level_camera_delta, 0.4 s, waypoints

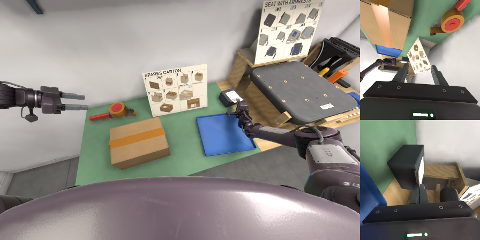R 411 643 567, 15 22 96, -9 -97 23, 0. L -428 405 351, 63 64 44, -57 0 82, 60. Base. Head 0 57. Camera 1488, 0 84 54, 100 0 0

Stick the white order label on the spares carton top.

R496383426499498499499 L501499499500500500500 B500500500
